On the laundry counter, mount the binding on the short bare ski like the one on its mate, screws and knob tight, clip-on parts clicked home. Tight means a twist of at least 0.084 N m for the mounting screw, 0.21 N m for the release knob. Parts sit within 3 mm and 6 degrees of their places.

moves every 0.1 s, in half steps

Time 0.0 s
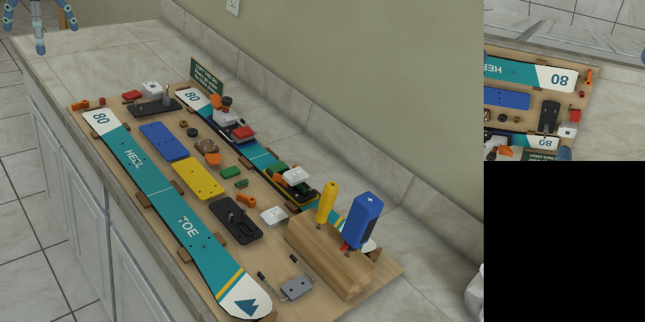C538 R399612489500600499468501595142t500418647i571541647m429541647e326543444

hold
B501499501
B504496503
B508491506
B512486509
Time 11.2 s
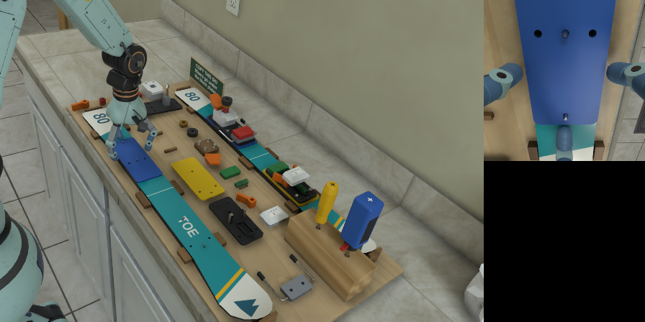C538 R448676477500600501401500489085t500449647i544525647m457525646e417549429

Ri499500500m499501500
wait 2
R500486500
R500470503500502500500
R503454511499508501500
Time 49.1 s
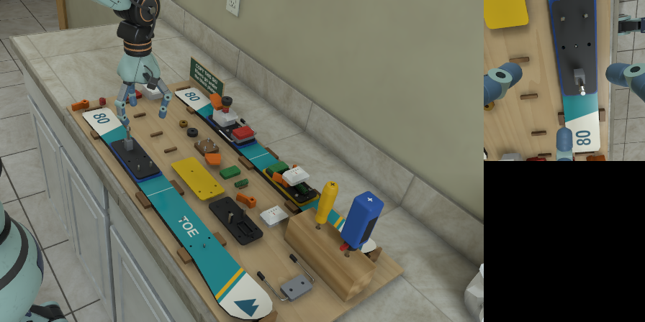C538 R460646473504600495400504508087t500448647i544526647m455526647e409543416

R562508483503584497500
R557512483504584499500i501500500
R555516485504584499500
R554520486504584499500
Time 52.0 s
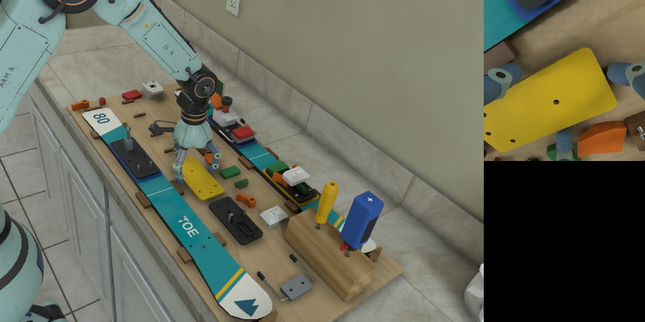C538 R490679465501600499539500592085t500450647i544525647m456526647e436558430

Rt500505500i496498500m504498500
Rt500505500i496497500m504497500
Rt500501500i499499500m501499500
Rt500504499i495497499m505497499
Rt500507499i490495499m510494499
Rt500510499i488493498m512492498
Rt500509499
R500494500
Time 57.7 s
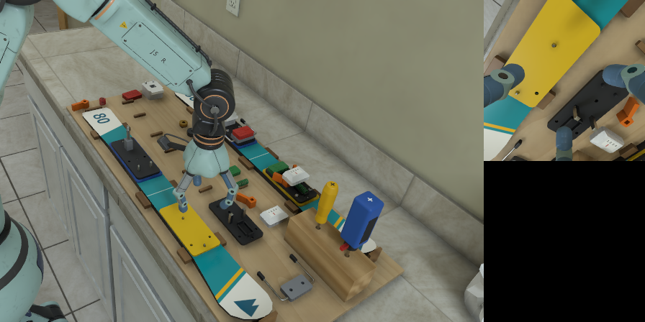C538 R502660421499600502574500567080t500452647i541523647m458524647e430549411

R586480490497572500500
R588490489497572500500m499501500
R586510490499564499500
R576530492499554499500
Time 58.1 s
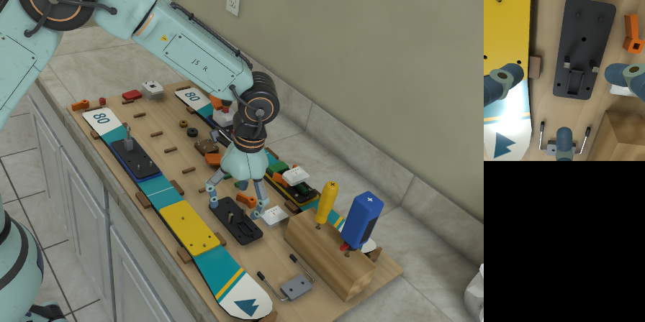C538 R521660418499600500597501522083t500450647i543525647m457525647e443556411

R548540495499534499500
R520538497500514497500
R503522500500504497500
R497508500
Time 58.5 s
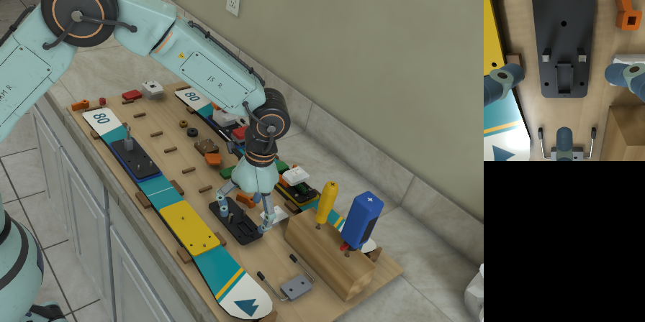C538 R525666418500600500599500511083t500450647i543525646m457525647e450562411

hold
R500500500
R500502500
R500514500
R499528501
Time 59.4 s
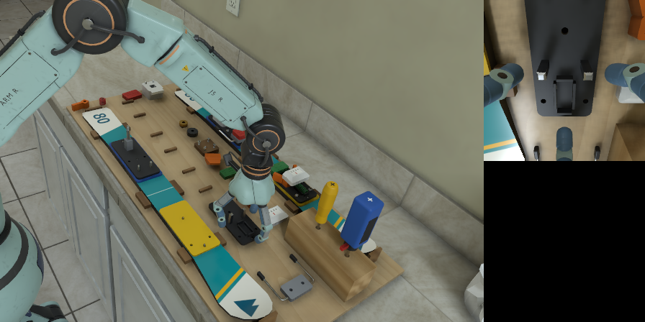C538 R525675418500600500599500512083t500450647i543525646m457525647e453565412

R500520500
R500512500
hold
hold
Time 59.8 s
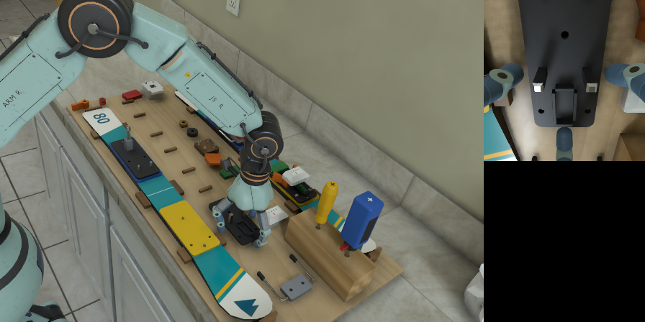C538 R525678418500600500599500512083t500450647i543525646m457525647e454566412

Rt500505500i496498500m504497500
hold
Rt500505500i496498500m504497500
Rt500505500i496497500m504498500
Rt500505500i496497500m505498500
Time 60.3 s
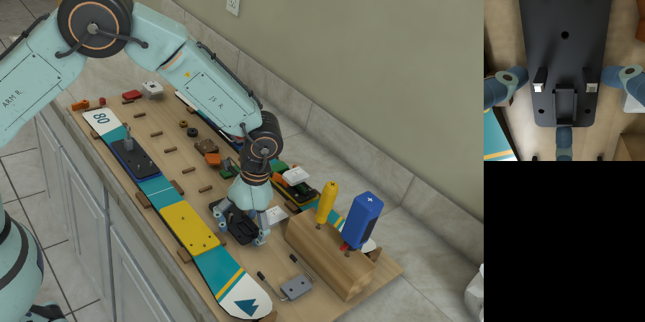C538 R525678418500600500599500512072t500457647i539522647m461522647e454566412

Rt500505500i496497500m505498500
Rt500503499i496498499m504497499
Rt500508498i489494498m510493498
Rt500513496i482490495m517490495
Rt500514497
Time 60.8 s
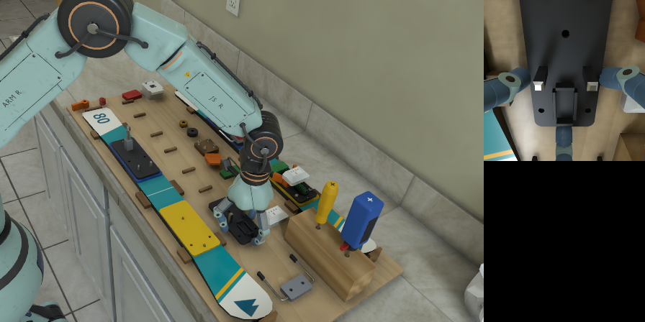C538 R525678418500600500599500512068t500459646i537522646m464520646e454566412

hold
R500496500i484489496
R500492500
R500486500
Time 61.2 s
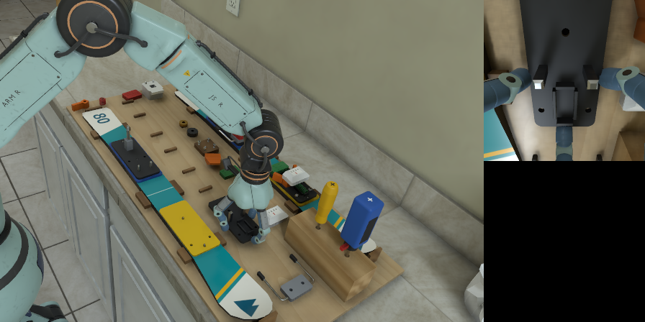C538 R525677418500600500599500512067t500459646i536522646m465520646e454566412

R500480500
R500478500
R500480500
R500488500
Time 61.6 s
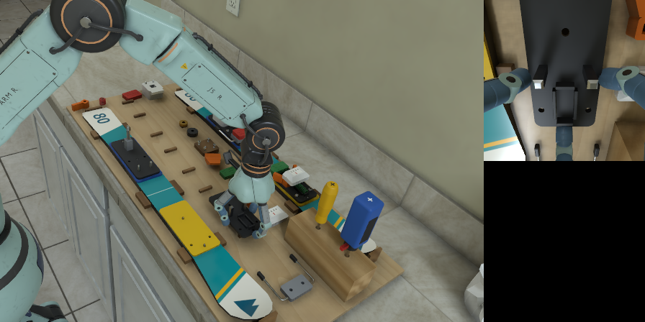C538 R525673418500600500599500512067t500459646i536522646m465520646e452564412

hold
hold
R486484494
R466470486
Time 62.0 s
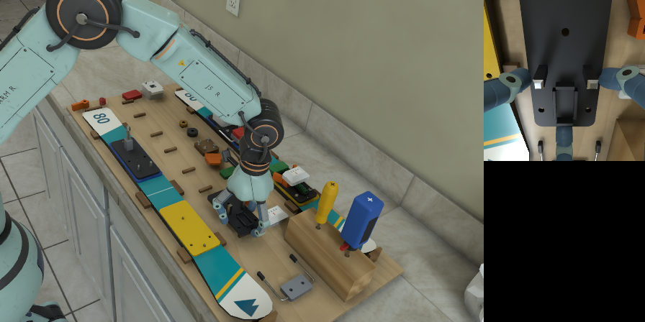C538 R523671418500600500599500512067t500459646i536522646m465520646e451563411

R439470473501500501500i484488495
R417482464
R408498461503500500500
R417512464503500500500
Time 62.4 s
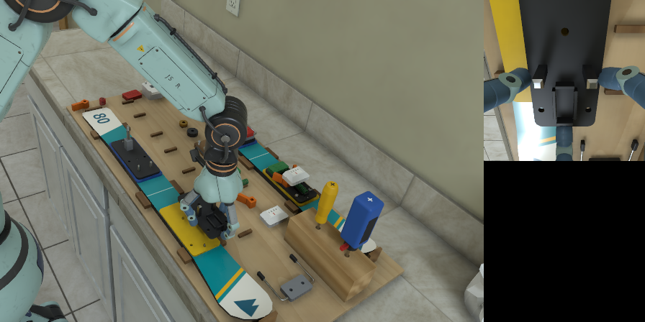C538 R505668410501600502599499512067t500459646i537521646m465520646e438553408

R446524477
R475532489500500503500
R492522497
hold
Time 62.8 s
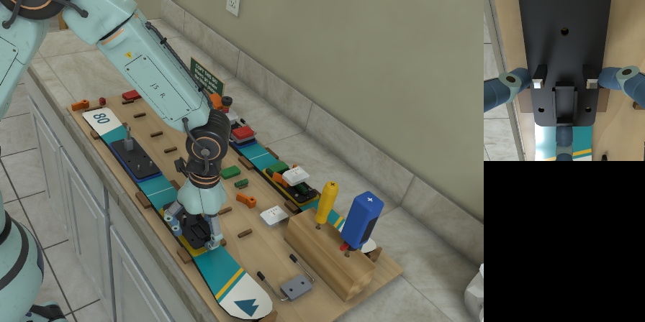C538 R500673408500600502599500512067t500459646i537521646m465520646e436552407

hold
hold
R500504500i485488496m514492497
R500508500500500503500
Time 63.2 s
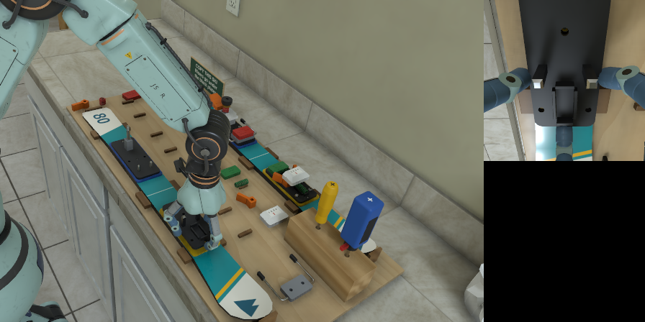C538 R499674408499600502599500512067t500458646i537521646m465520646e436552407

R499508501
R499506501
R500504500
R500506500
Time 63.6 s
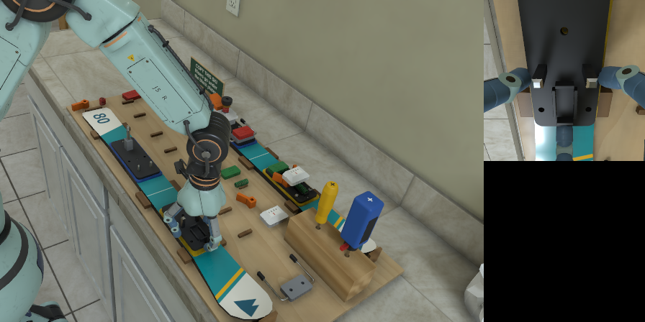C538 R499675408499600502599501512067t500458646i537521646m465520646e438553408

R500506500499500499500
hold
hold
R500506500500500500500t500510498i488491497m509494498
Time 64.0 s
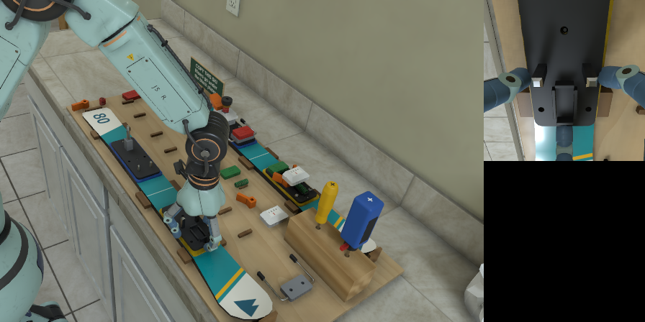C538 R499675408500600500599500512067t500458646i537520646m466520646e437553408

Rt500503499i496497499m503498499
Rt500499500i501501500m499501500
Rt500497500i503502500m497502500
hold
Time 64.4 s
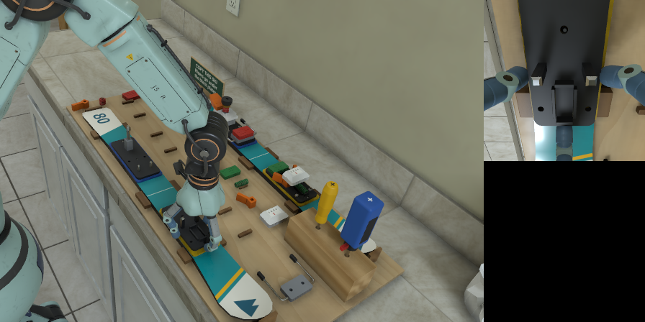C538 R499675408500600500599500512071t500455646i539522646m465520645e437553408

R500504500
hold
Rm497502501
hold
Rm496502502
hold
R500498500
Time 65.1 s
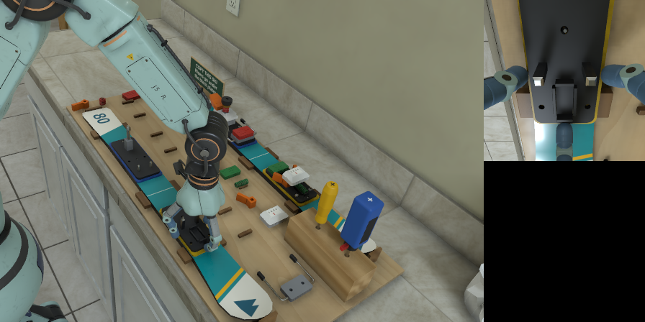C538 R499675408500600500599500512072t500455646i540522646m464521645e437553408

R497478503m495503502
R494454511501496501500i499500500m497502500
R473440538500488500500m499500500
R452444568500482500500t500506500i495498501m505497500
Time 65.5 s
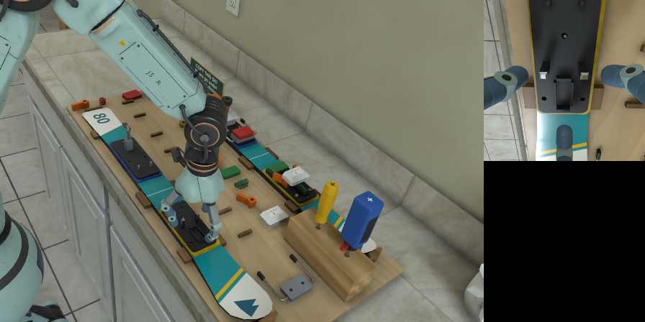C538 R497667412500600500599500516076t500455646i540522646m460523647e430549409

R439460589500478500500t500512500i490495501m510494500
R439480600501472501500t500512500i490495500m511494500
R453492609501468501500t500512500i489494500m511494500
R471498616501468501500t500512500i489494500m511494500
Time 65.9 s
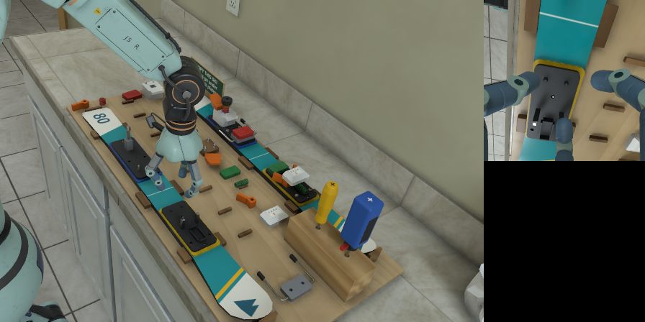C538 R484661433500600500593500536051t500468646i530517647m470517647e419545413

R491502622501468501500t500512500i490494500m511494500
R508502622500464500500t500512500i489494500m511494500
R519502622501464501500t500505500i492495500
R528502622503466500500t500504499i494497498m506496498
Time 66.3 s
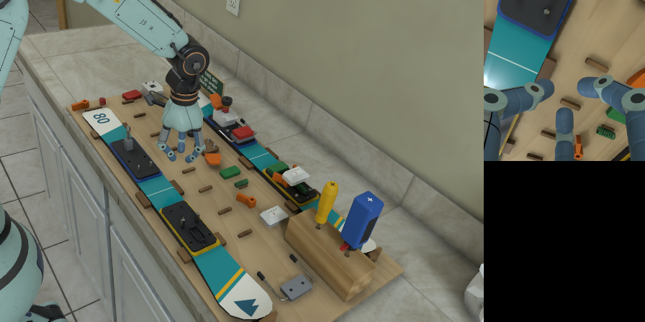C538 R485661459500600499581501558024t500481647i518510647m482511647e425549422

R532502618503470500500t500503500i496498500m504497500
R533504616501472499500t500504499i496497498m505497498
R534516610501476499500t500508497i491494495m510494495
R529528598501480501500t500501499i498499499m503499499
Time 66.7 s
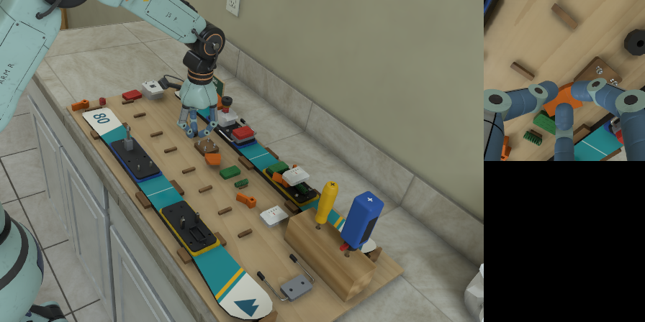C538 R492662484500600499567500574012t500486645i512507645m489506645e434559435

R518540561501488501500t500504498i494497497m506497497
R508544525501494499500t500498501i503502502m497502502
R500528506t500503499i497498498m503498498
Rt500507497i492495496m508495495
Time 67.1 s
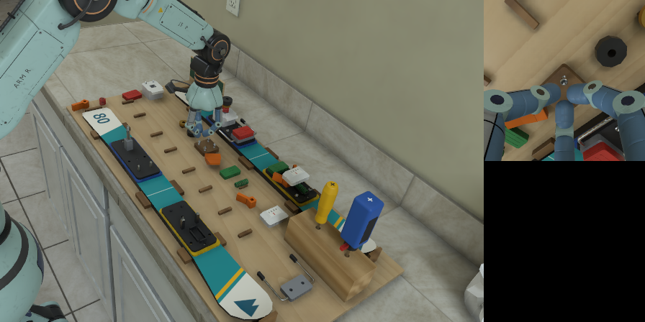C538 R494670492500600499563501578007t500487645i510506644m491505644e439565441

Rt500509496i489494494m511493493
Rt500494503i507504504m493504504
Rt500493504i507505505
Rt500494503
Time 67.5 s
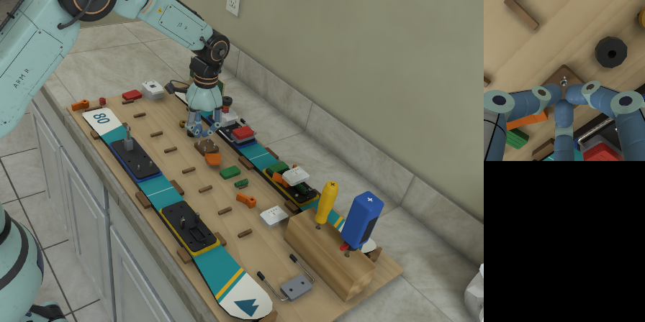C538 R494670492500600500563500578009t500487645i511506645m490505645e439565441

hold
hold
hold
R500508500
R500516500
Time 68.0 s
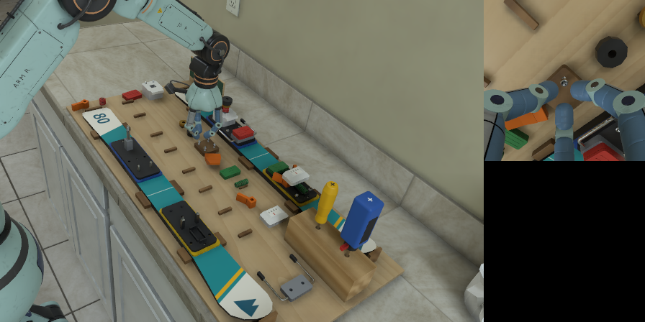C538 R494670492500600500563500578015t500485647i513508647m487508646e439565441

R500522500
R499522499
R499518499
R500514500
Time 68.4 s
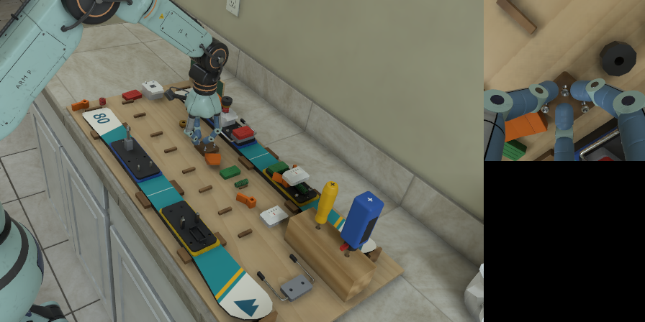C538 R494675492500600500563500578015t500485647i513508647m487508646e440567442

R500510500
R500506500
R500504500
hold
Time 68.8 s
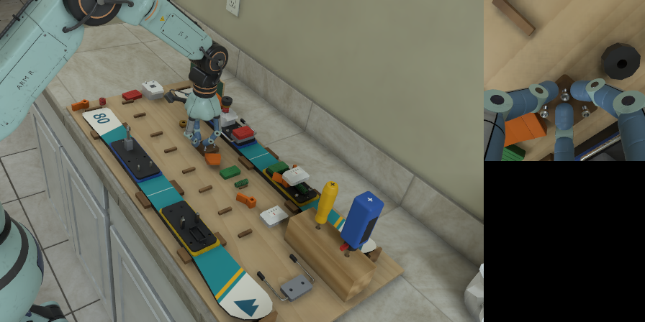C538 R494676492500600500563500578015t500485647i513508647m487508646e441567443

Rt500505500i495497500m504498500
hold
Rt500505500i499500499m504498500
Rt500505500i500500499m504498500
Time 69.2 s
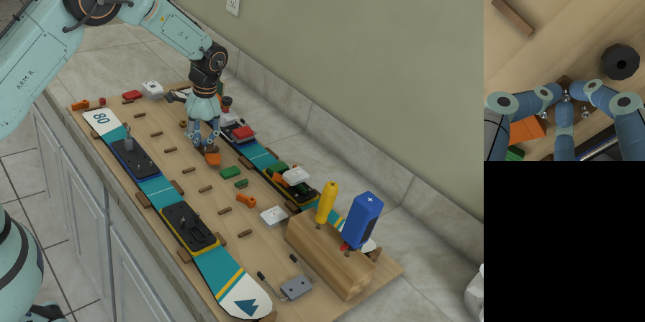C538 R494677492500600500563500578008t500489647i512507648m490506646e441567443

Rt500505500m504498500
Rt500503500m504497500
Rt500502498i494497497m503498497
Rt500504497i490494495m506496495
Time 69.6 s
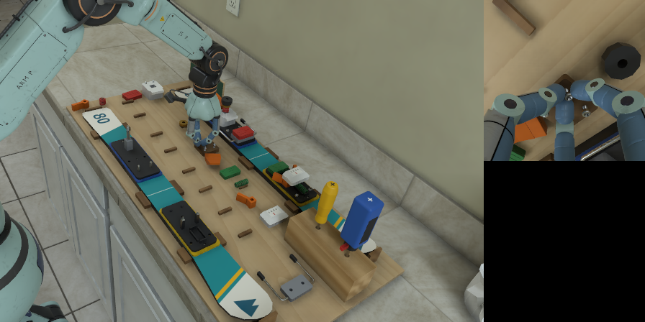C538 R494676492500600500563500578006t500492647i513508647m492505647e441567443

R500498500i491495496m505497496
R500494500t500503498i494497497m504499498
R500488500
R500484500
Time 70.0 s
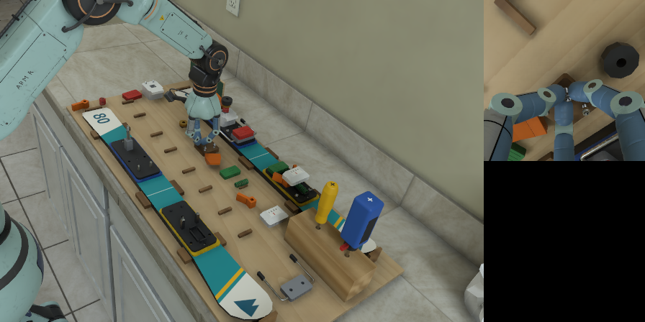C538 R494675492500600500563500578005t500492646i512506646m491505646e440567442

R500480500m505498498
R500478500
R501484501
Rm506498497
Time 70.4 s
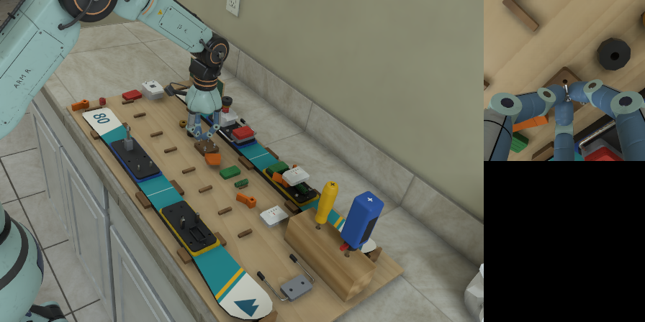C538 R494671492500600500563500578005t500492646i511506646m491505646e439565441

R500498500
hold
Ri494497497
R493490496t500504498
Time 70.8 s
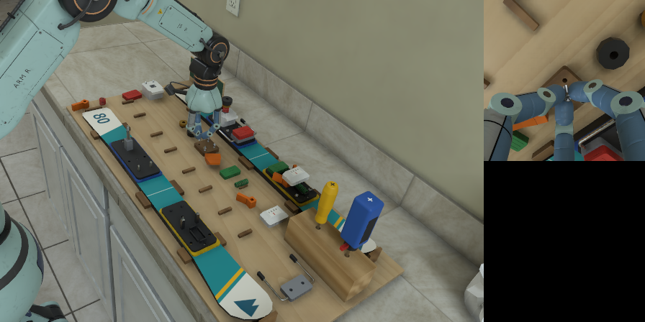C538 R494671492500600500563500578004t500492646i512507646m492505646e439565441

R483470489m506498497
R462456473i493496497
R437456453
R418468440m507498496
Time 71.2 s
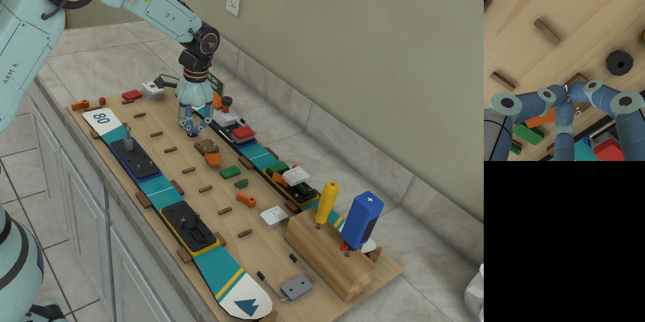C538 R486663486501600500563500578004t500492646i512506647m492505646e431557435

R410482435
R410500435
R411514436
R431526450
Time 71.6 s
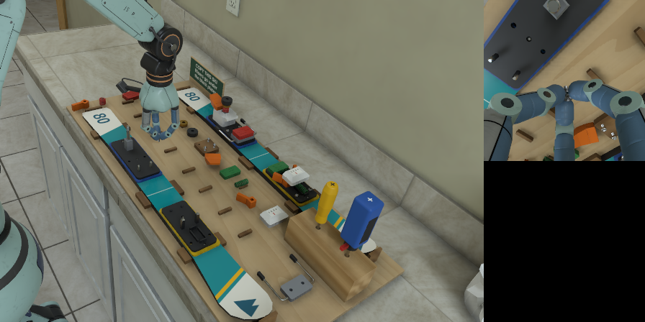C538 R466663472501600500562499578004t500492646i512506647m492505645e418547423

R462536470
R486534489i492497496m505498498
hold
hold
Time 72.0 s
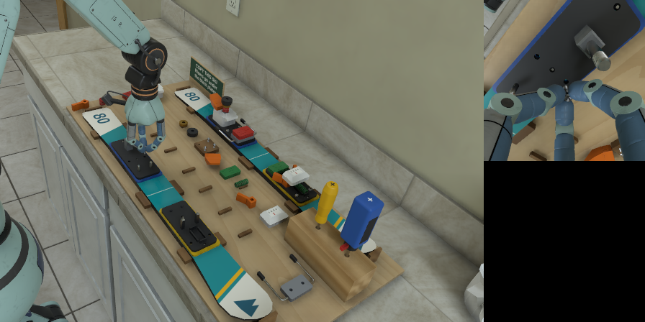C538 R461669468500600500563500578004t500492646i512507647m492505646e417547423

hold
hold
R500506500
R497510500
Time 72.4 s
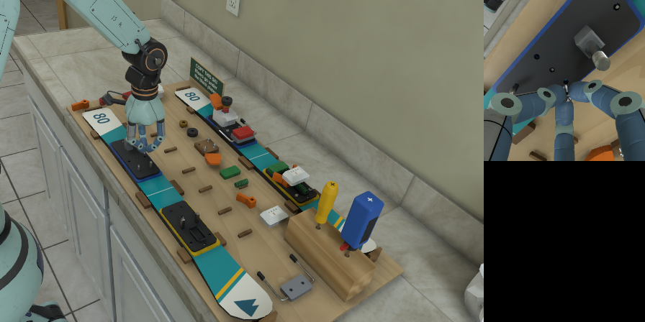C538 R461669468500600500563500578004t500492646i511507647m492505646e417547423

R499510501i493496496m507498496
R500508500
R500508500
R500510500
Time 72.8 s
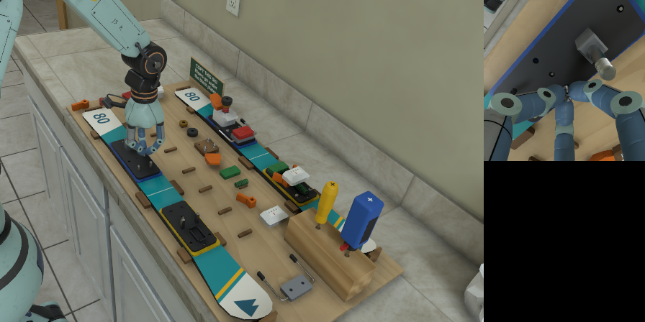C538 R461671468500600500563500578004t500492646i512506646m492505646e418548424

R500510500
R500508500
R500504500
hold
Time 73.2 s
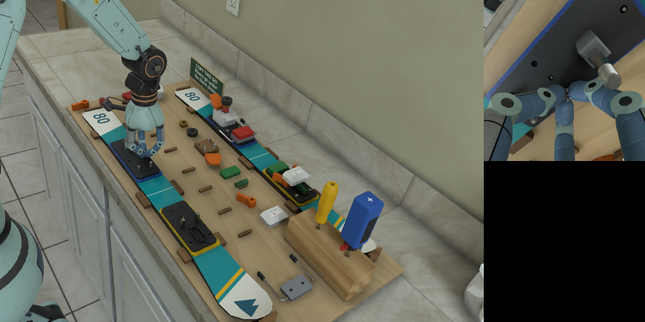C538 R461673468500600500563500578004t500492646i512506646m492505645e419548425

hold
Rt500502499i496498498m503499499
Rt500501500i499500500m501500500
Rt500498500i502501500m498501500
Rt500496500i504502500m496502500
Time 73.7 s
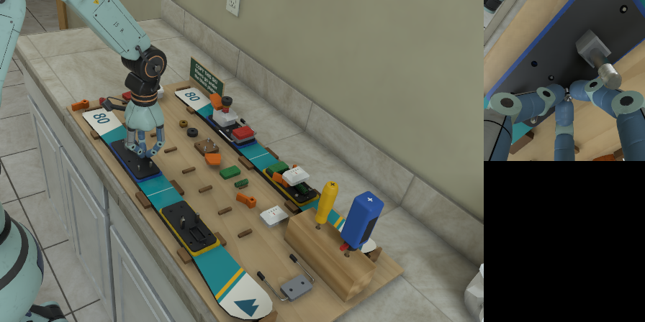C538 R461673468500600500563500578007t500491646i513507647m491505646e419548425

Rt500495500
Rt500495500i502501500
Rt500496500i499500500m498501500
hold
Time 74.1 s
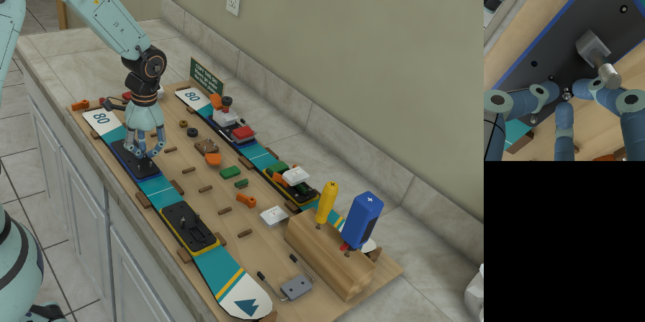C538 R461673468500600500563500578015t500485646i515508647m488507646e419548425

R504486501m498501501
R510462504t500499501
R532450516
R568454531
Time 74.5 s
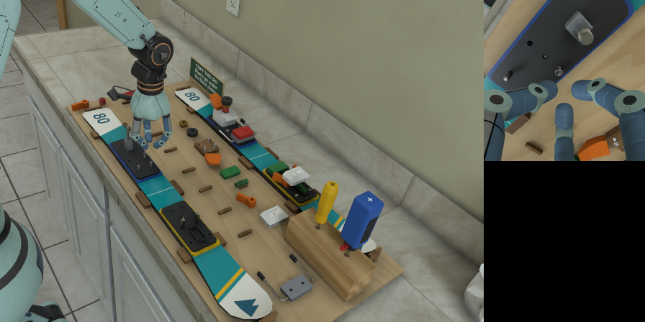C538 R466664471500600500563500578016t500484647i514508647m486508647e418547423

R597470547
R613486554
R612504553
R609518550
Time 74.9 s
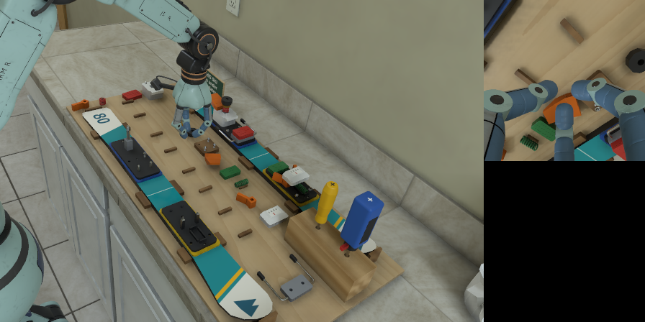C538 R490662482499600499563501578016t500484647i514508647m486508647e431556432

R583532539
R544544521
R514538509
R501518501
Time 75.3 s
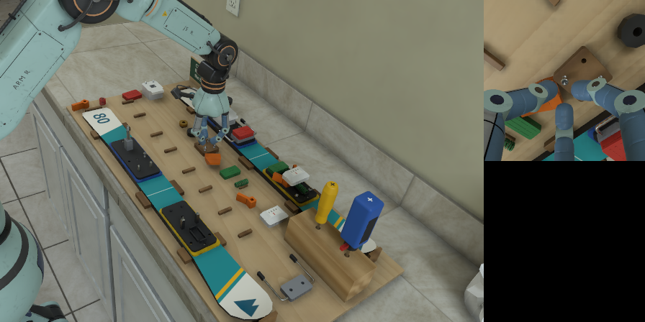C538 R499670486500600499563501578016t500484647i514508647m486508647e441565439

hold
hold
hold
R500508500
R499516501
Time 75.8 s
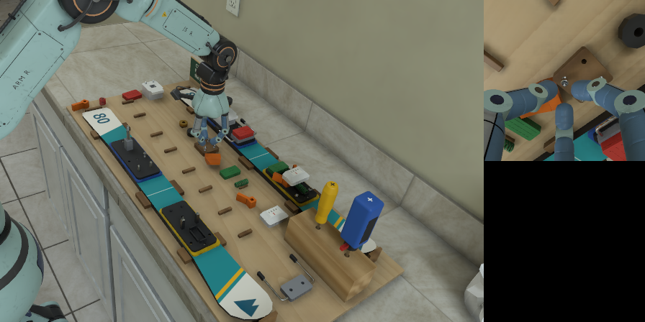C538 R499670486500600500563500578016t500484647i514508647m486508647e441565439

R497520500
R499520499
R500520500
R500516500
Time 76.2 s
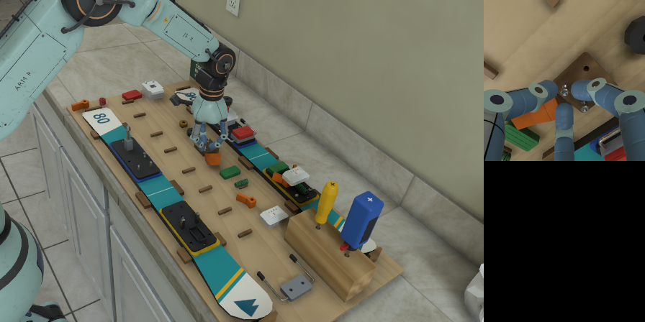C538 R498675486500600500563500578016t500484647i514508647m486508647e442566440

R500510500
R500506500
hold
hold
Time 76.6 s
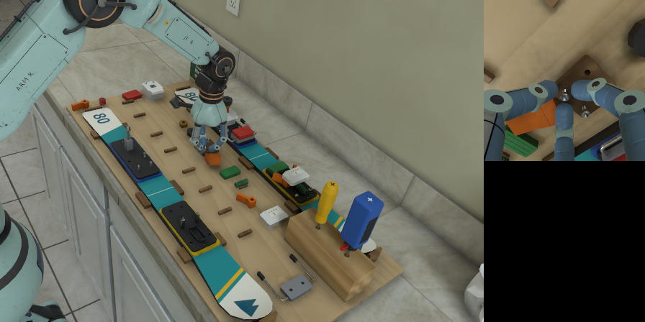C538 R498676486500600500563500578016t500484647i514508647m486508647e442567440

Rt500506500i496497500m505497500
hold
Rt500506500i495497500m505497500
Rt500506500i495498500m505497500
